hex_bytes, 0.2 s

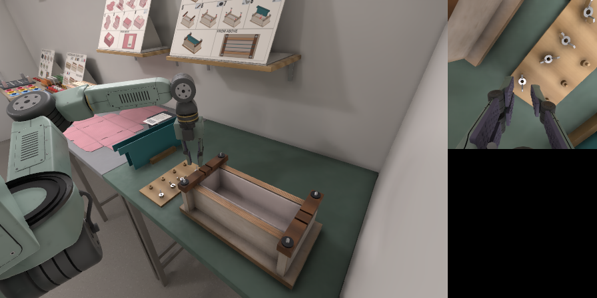R -122 412 585, 0 100 0, -100 0 0, 25. Base. Camera 478, -3 54 84, 100 5 0

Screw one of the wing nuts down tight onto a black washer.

80A7FC88F8018017E0CA1800800800
